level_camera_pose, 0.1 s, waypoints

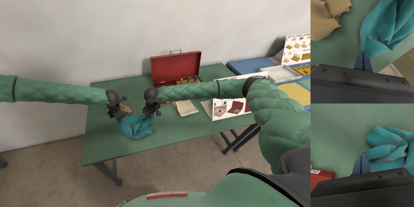R -21 723 505, -1 100 0, -73 -1 -68, 2. L -228 696 460, 0 100 1, 67 0 -74, 2. Base. Head -14 49. Camera 795, 0 76 65, 100 0 0
R495681376499600500427499432002 L443674365500600501567500426002 B500500500 E500500

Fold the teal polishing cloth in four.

R497672377495600501447498415001 L444667364504600503557500418000 E500499
